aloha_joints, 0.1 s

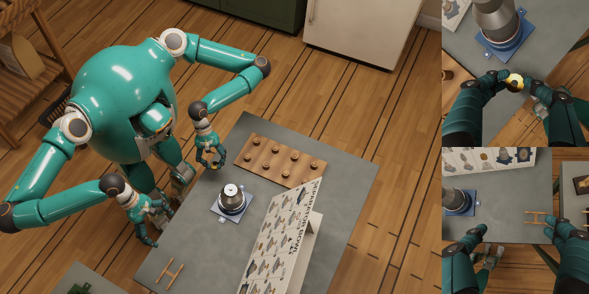R joints 53 88 -30 133 -103 75 -43, 432 -269 200, 47 13 -87, 25 -97 0, 97, tips 0 -57 146, 12 57 146, -12 57 146. L joints 74 48 -68 137 -129 88 -33, 364 50 88, 38 -20 -90, -67 -73 -12, 24, tips 0 21 145, 12 -17 146, -12 -23 147. Torso joints 473. Base. Camera 950 -455 1397, -40 37 -84, 76 65 -7
[1.286, 0.834, -1.183, 2.386, -2.243, 1.532, -0.569, 0.19, 0.000, 0.021, 0.145, 0.012, -0.017, 0.146, -0.012, -0.023, 0.147, 0.933, 1.532, -0.529, 2.328, -1.790, 1.310, -0.746, 0.77, 0.000, -0.057, 0.146, 0.012, 0.057, 0.146, -0.012, 0.057, 0.146, 0.473, 0.000, 0.000, 0.000]

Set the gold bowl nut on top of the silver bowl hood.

[1.383, 0.832, -1.098, 2.324, -2.093, 1.552, -0.612, 0.07, 0.000, 0.015, 0.143, 0.012, -0.015, 0.145, -0.012, -0.014, 0.145, 0.933, 1.531, -0.530, 2.327, -1.790, 1.311, -0.747, 0.77, 0.000, -0.058, 0.146, 0.012, 0.057, 0.147, -0.012, 0.057, 0.147, 0.473, 0.000, 0.000, 0.000]
